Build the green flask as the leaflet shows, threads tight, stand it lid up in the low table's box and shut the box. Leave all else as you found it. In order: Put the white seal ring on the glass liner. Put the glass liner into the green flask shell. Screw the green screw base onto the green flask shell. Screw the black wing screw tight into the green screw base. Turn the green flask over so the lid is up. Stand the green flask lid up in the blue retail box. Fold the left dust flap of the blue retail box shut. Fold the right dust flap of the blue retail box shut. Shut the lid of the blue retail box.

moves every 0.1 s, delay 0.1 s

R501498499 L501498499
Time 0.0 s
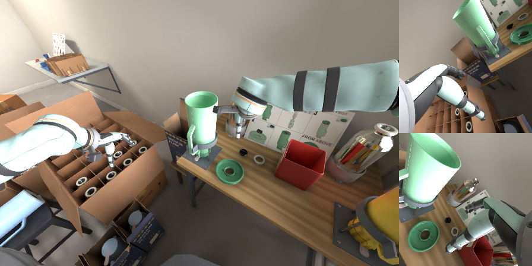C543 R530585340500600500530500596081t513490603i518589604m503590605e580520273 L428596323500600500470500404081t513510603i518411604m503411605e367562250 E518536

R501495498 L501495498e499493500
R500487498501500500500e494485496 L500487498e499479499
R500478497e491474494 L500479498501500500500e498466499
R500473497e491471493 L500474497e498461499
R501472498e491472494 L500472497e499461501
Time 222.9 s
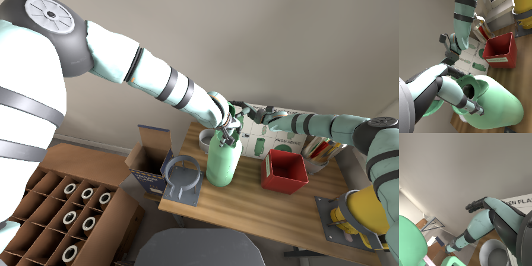C549 R531603369401510490490500599081t513490603i518589604m503590605e597560293 L526602328500600500424500435076t513503605i518416606m503414605e450515298 E500545

Lt501457496
Li499522501m501519499
hold
Lt500462495
hold
Lt499474499i499513501m501513500
Lt500494501i500503501m500503501
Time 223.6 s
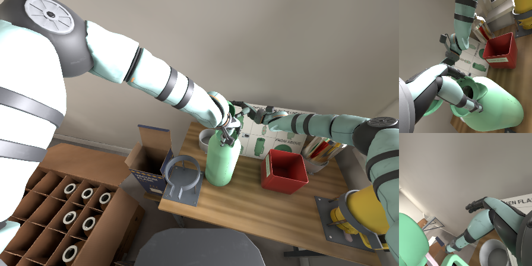C549 R531603369401510490490500599081t513490603i518589604m503590605e597560293 L526602328500600500424500435073t514502605i519419607m503415606e450515298 E500545

Lt500501500i500499500m500499500
Lt500501500i500499500m500498500
Lt500500501i500499500m500498500
Lt500500501i500498499m500497500
Lt500505498i500492496m500493498
Lt499512495i499484493m500492497
Lt499515493i499481490
Lt499509495i499489493m501497498
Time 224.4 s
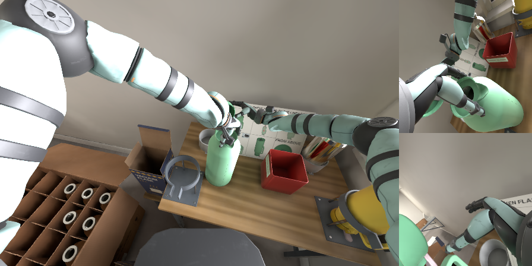C549 R531603369401510490490500599081t513490603i518589604m503590605e597560293 L526603328500600500424500435081t514511603i518410604m503407604e450515298 E500545

Lt499503498i500498498
Lt501499501
Li500502501
hold
L499498499500501500500t499500500
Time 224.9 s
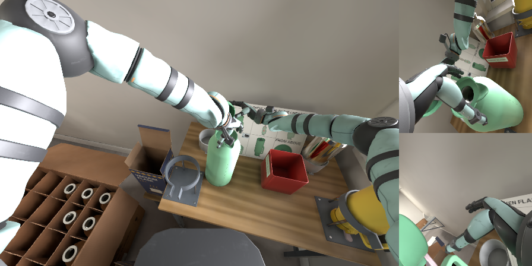C549 R531603369401510490490500599081t513490603i518589604m503590605e597560293 L526603328500600500424500435081t514517600i518405601m504405602e450515298 E500545

L499498499500505500500
L499499499500510500500t499500500e501500500
L498499499500515500500
L499499498500519500500
L499500499500521500500
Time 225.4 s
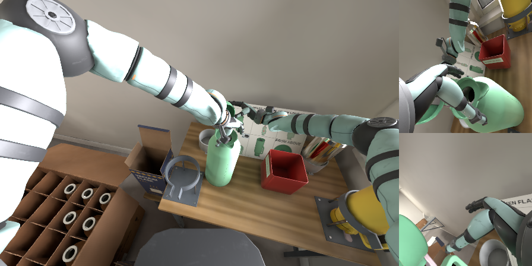C549 R531603369401510490490500599081t513490603i518589604m503590605e597560293 L526603329499600500415499447081t513516600i518405601m504405602e449515298 E500545

L498500499500520499500
L497499499500516499500
L498498499500511500500
hold
hold
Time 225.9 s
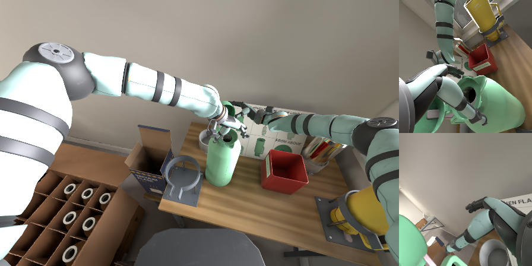C549 R531603369401511490490500599081t513490603i518589604m503590605e597560292 L526603328499600499403499477081t513516600i518405601m504405602e439530303 E500545

hold
hold
Lt500495503i500503502m500503502
Lt500494503i500504503m500504503
Lt500493503i500505503m500505503
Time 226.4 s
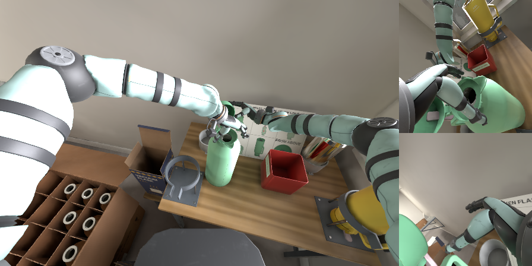C549 R531603369401510490490500599081t513490603i518589604m503590605e597560293 L526603329499600499403499477081t513515601i518406602m504406603e439530303 E500545

Lt500497501i500506503m500505502
Li500506502m500506500
Li500505501m500505500
Li500504501m500505500
Li500506500m500506500
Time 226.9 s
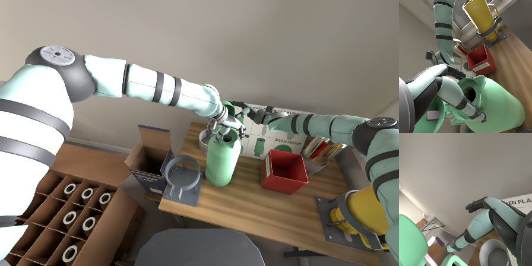C549 R531603369401510490490500599081t513490603i518589604m503590605e597560293 L526603329499600499403499477081t513513602i518415605m504414605e439530303 E500545

hold
Li500504500m500505500
Li500504500m500505500
Li500505500m500505500
Lm500505500
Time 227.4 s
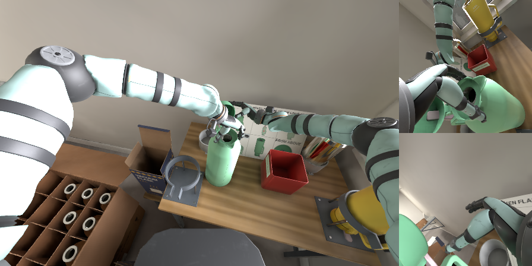C549 R531603369401510490490500599081t513490603i518589604m503590605e597560293 L526603329499600499403499477079t513513602i517422605m504422605e439530303 E500545

Li500504500m499500500
Li500505500m500499500
hold
Lt500489503i500505500m500504500
Lt500472504i500515499m500510499
Lt501456502i499525496m500515498
Lt501455501i499527496m500515498
Lt501453500i499530493m500520497
Lt501455500
Lm501520497
Li499529494
hold
R501497498500499499500t500499499i500502499m500501499
